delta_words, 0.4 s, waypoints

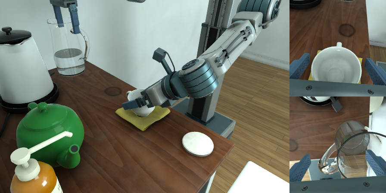R -279 195 739, 0 100 0, -71 0 71, 110. L -9 332 489, -63 59 51, 63 0 78, 110. Camera 392, 1 56 83, 100 -1 0

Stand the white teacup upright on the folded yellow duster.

R right 0 tipaway 0 L right 26 up 76 near 20 tipaway 0
